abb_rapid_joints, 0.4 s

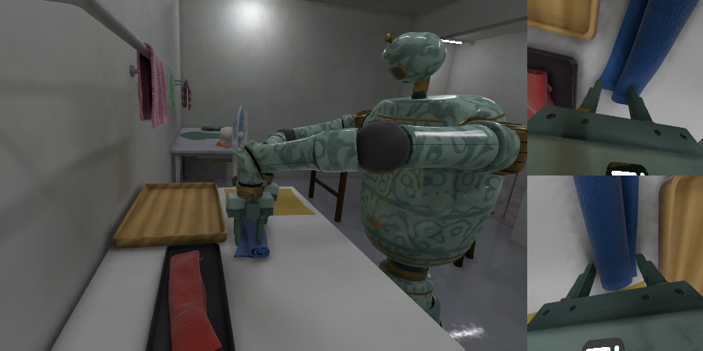R joints 83 26 -84 95 99 -104 11, 527 -91 27, 17 1 -98, 98 1 17, 73. L joints 101 13 -107 69 125 -89 -8, 569 69 41, -1 -1 -100, -100 -1 1, 44. Torso joints 298. Base. Camera 693 702 386, -23 -94 -26, -97 22 6
T_ROB_R: MoveAbsJ [82.8,25.5,-83.9,94.8,99.1,-104.4,11.2], vmax, fine, tool0;
T_ROB_R: g_MoveTo 72.6;
T_ROB_L: MoveAbsJ [100.9,12.6,-107.2,69.0,125.0,-89.4,-8.3], vmax, fine, tool0;
T_ROB_L: g_MoveTo 44.0;
Set_torso [297.7];
Set_base [0.0,0.0,0.0];

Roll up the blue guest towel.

T_ROB_R: MoveAbsJ [82.4,25.6,-84.0,94.8,98.7,-104.1,10.9], vmax, fine, tool0;
Set_base [0.0,-0.1,0.0];
